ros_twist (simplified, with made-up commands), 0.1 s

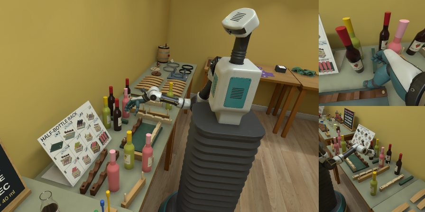R 550 -295 128, 34 51 -79, 82 -57 -2, 77, tips 15 1 124, 21 92 126, 4 93 126, -12 93 122, -28 94 107. Base. Camera 311 982 902, 2 -88 -48, -100 -7 7

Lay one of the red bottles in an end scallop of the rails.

twist: {linear: {x: 0.045, y: 0.005, z: 0.043}, angular: {x: 0.52, y: -0.43, z: -0.18}}
gripper: {position: 0.077}
thumb: {thumb_x: 0.000, thumb_y: 0.000, thumb_z: 0.000}
index: {index_x: 0.000, index_y: 0.000, index_z: 0.000}
middle: {middle_x: 0.000, middle_y: 0.000, middle_z: 0.000}
ring: {ring_x: 0.000, ring_y: 0.000, ring_z: 0.000}
little: {little_x: 0.000, little_y: 0.000, little_z: 0.000}
cmd_vel: {linear: {x: 0.000, y: 0.000}, angular: {z: 0.00}}
